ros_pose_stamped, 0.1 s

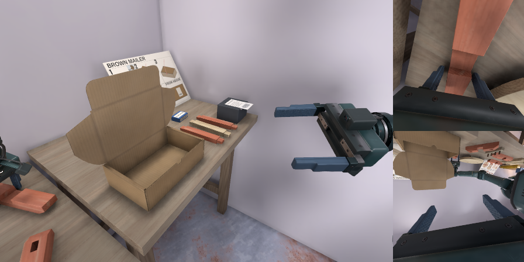R 362 -246 288, 28 96 -7, -93 25 -29, 110. L 618 456 18, 12 24 -96, -90 43 0, 66. Base. Camera 117 -19 468, 84 -19 -51, -22 -98 0
right_pose: {position: {x: 0.3624, y: -0.2457, z: 0.2880}, orientation: {x: -0.520, y: 0.514, z: 0.327, w: 0.599}}
right_gripper: {position: 0.1100}
left_pose: {position: {x: 0.6185, y: 0.4560, z: 0.0178}, orientation: {x: -0.529, y: 0.838, z: 0.072, w: 0.114}}
left_gripper: {position: 0.0662}
base: {forward: 0.0000, left: 0.0000, turn_left: 0.000}

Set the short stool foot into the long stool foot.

left_pose: {position: {x: 0.6184, y: 0.4560, z: 0.0179}, orientation: {x: -0.529, y: 0.838, z: 0.072, w: 0.114}}
left_gripper: {position: 0.0262}
